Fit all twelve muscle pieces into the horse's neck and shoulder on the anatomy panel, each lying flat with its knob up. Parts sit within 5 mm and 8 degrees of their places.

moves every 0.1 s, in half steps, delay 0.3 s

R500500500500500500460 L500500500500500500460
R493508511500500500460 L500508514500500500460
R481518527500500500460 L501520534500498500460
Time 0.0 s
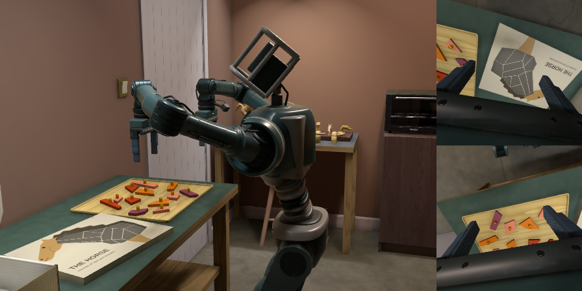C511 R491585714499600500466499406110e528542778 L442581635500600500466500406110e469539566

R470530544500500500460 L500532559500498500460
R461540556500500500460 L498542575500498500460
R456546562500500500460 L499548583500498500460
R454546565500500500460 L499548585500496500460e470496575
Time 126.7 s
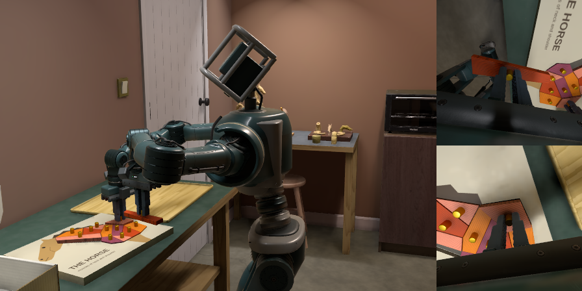C511 R414639652499600502566499575012e460574709 L446612584499600500420499560012e471557513

hold
R498504502
hold
R500502500
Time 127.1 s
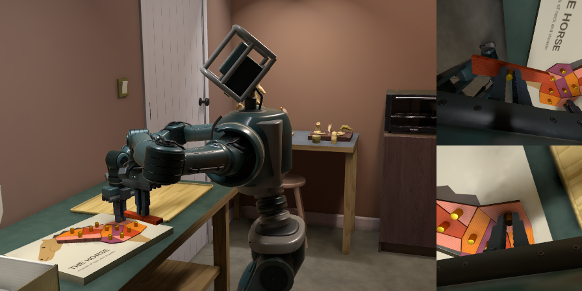C511 R414641652499600499566501575012e460576711 L446612584499600500420499560012e471557513

R500502500500500500500
hold
hold
R500502500500500500510
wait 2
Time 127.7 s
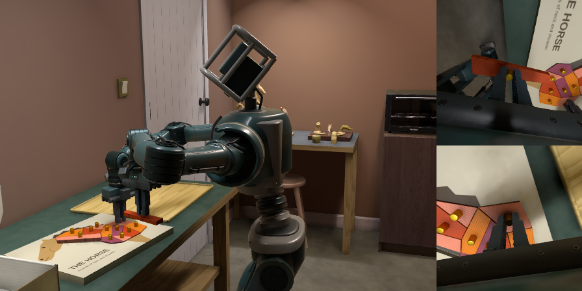C511 R414641652499600499566501575012e460576711 L446612584499600500420499560012e471557513

hold
hold
hold
R500472502e498480502 L480506513500490500500
R507444507e502462516 L455512524500482500500
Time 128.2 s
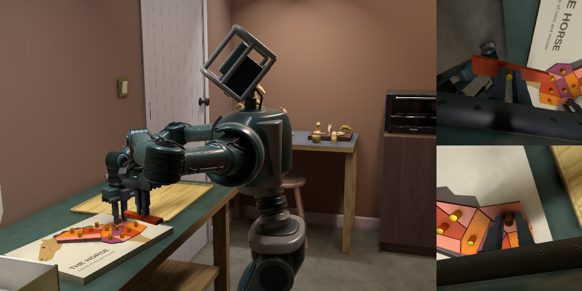C511 R414641652499600499566501575022e460576711 L446612584499600500420499560012e471557513

R526436529 L432518535500476498500e446472546
R549444552 L419522543500472500500
R566458568 L413522546498470502500
R574472573 L413522546500468502500
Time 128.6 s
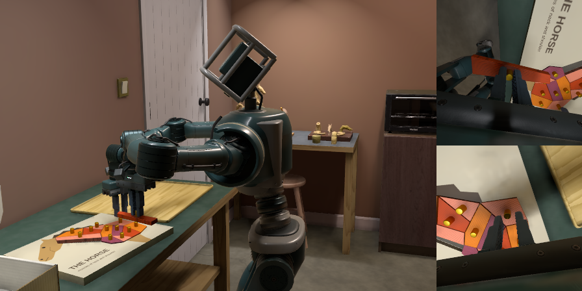C511 R416634653499600499566501575022e460572713 L439614587500600500415500553012e467555516

R574476575 L411522546500468502500
R575476577502500498500 L411522546500470502500
R575478577e565486580 L412522548500470502500
R577478577e573482575 L411524546500468500500
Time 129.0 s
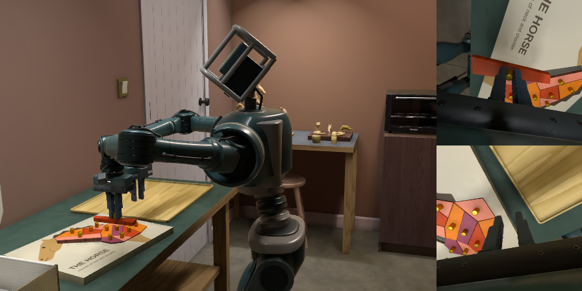C511 R430625668498600499566502575022e468567730 L420619597500600500405500532012e453551528

R577478577 L413528546500468500500e460508576
R575478577 L419530543500470502500e464514575
R575476577 L441534530500476502500
R574478575 L468540516500482502500
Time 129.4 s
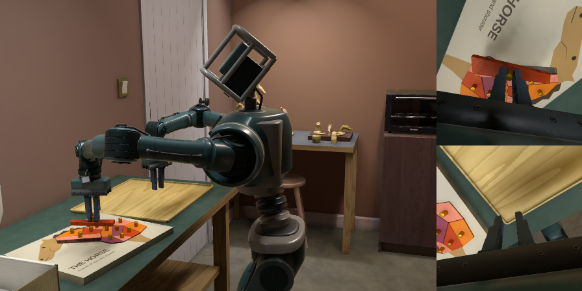C511 R446620684499600500566501575022e482564748 L401624608501600499400501509012e442553544

R576478575 L487528506
R574478573 L496514501
R561482563
R545486547
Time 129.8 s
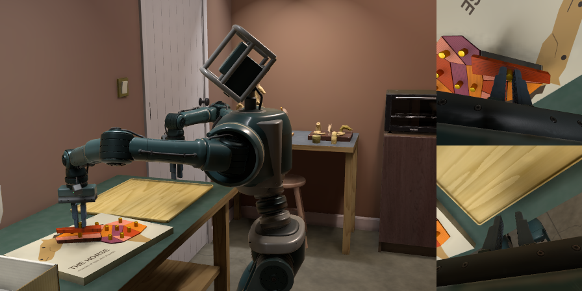C511 R463615701499600500566501575022e503562761 L391632613500600499400500492012e436557556

R524494525 L500500500
R507498507
R500500502502500498500
hold
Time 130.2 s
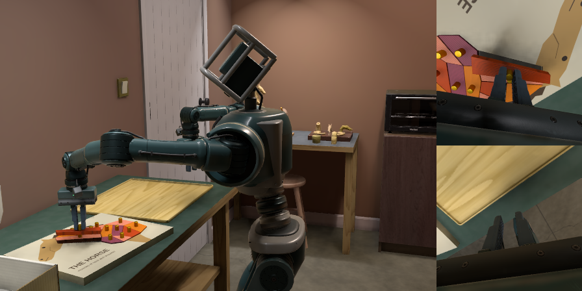C511 R474612712499600500566501575022e524564768 L391633613500600500400500493012e436558557

R500500500
L500502500
L500508500492500503500
L502516500485500506500
L502518500485500508500
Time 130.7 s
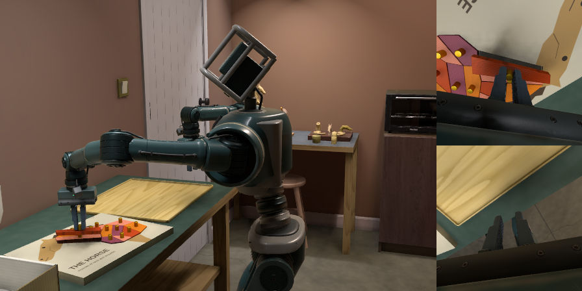C511 R475612713500600500566500575022e526564768 L391633613500600500400500493012e436558557

L502518500491502505500
L500516500
L500512502498500500500
L501506504
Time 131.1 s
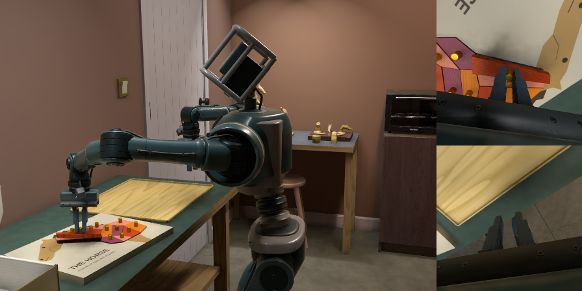C511 R475612713500600500566500575022e525564768 L391635613497600493400496493012e435558560

L503502508
L503502504508500497500
L500506500513500494500
L499512496515500494500
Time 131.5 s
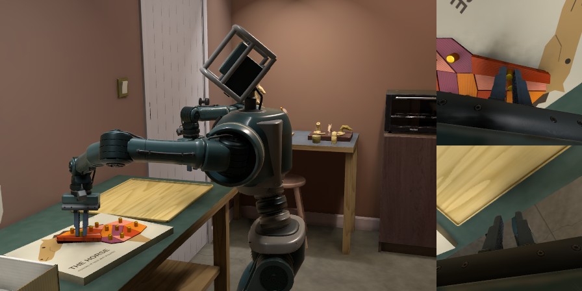C511 R475612713500600500566500575022e525564768 L391638614495599489400494494012e435559562

L500510498513500494500
L498506498508500497500
L498506498
L500506498
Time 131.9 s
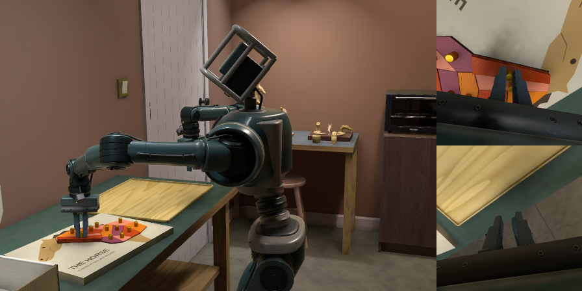C511 R475612713500600500566500575022e525564768 L391640614498600497400498493012e435561559

hold
L500502500
L500504500
hold
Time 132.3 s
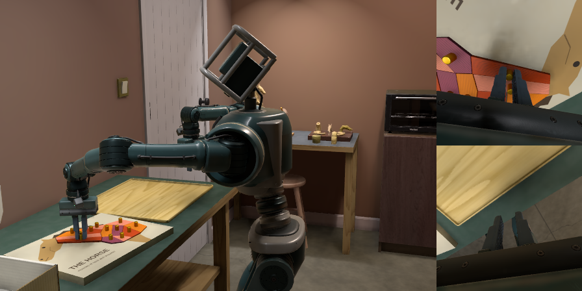C511 R475612713500600500566500575022e525564768 L391641614500600500400500493012e435562558

hold
L502502500500500500510
hold
hold
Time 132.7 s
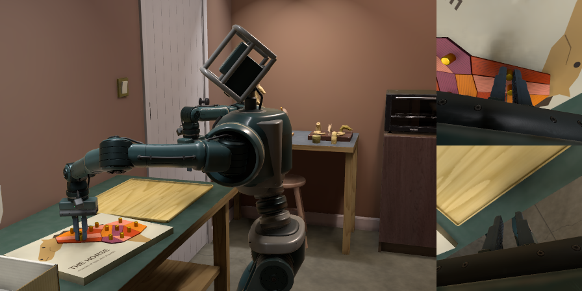C511 R475611713500600500566500575022e525564768 L391642614499600500400499493012e435562558

hold
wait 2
L500474500
L502448500500502500500
L511432494500514500500
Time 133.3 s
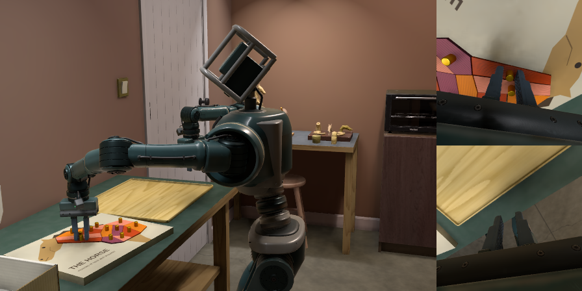C511 R475612713500600500566500575022e525564768 L391642614500600500400500493022e435562558

L521428489500528500540
L530428482500534500540
L540432479500534500540
L543436478500534498536
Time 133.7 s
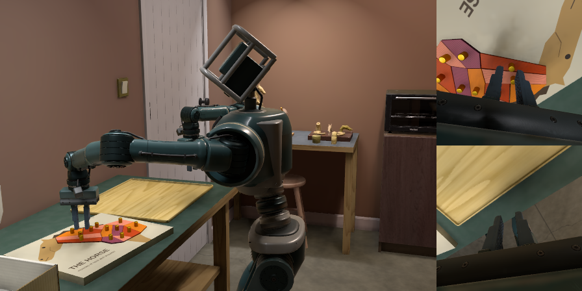C511 R475612713500600500566500575022e525564768 L393631613499600500400499500022e437558555

L543436478500534498500
L543436476500534500500e528470464
L543438478500532500500
L536448481500528498500
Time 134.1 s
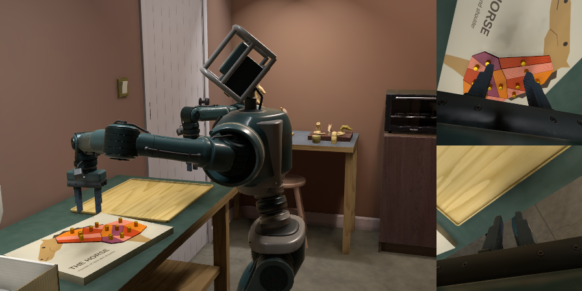C511 R475612713500600500566500575022e525564768 L401616608500600500404500526057e441551546

L526462486500520498500
L513480492500512498500
L506492497
hold
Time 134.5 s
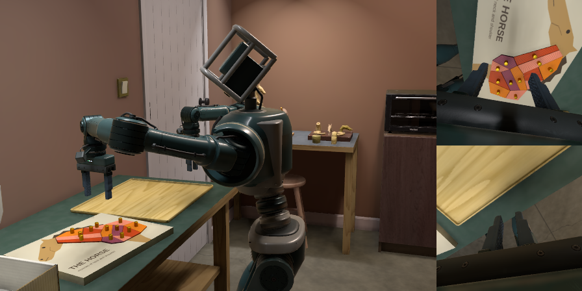C511 R475611713500600500566500575022e525564768 L410603604500600501412499547070e447546539

hold
hold
hold
hold
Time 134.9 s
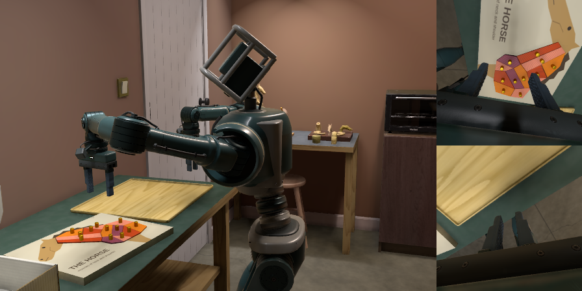C511 R475612713500600500566500575022e525564768 L411601603500600500414500551070e448545537

hold
hold
hold
hold
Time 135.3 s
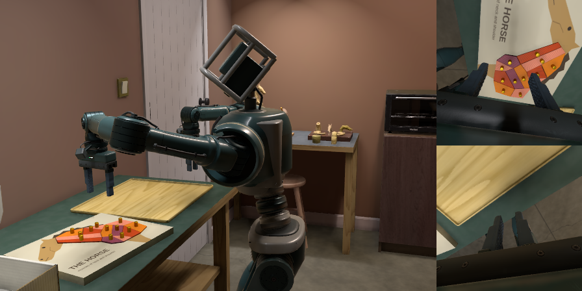C511 R475612713500600500566500575022e525564768 L411601603500600500414500550070e448545538

hold
hold
hold
hold
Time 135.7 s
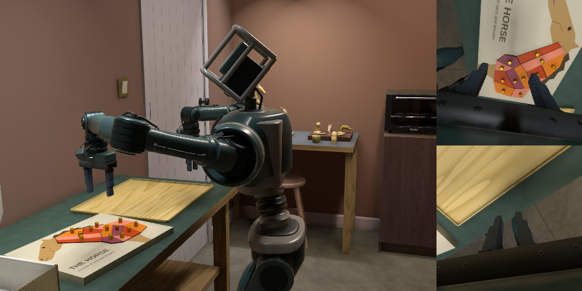C511 R475612713500600500566500575022e525564768 L411601603500600500414500550070e448545538

done
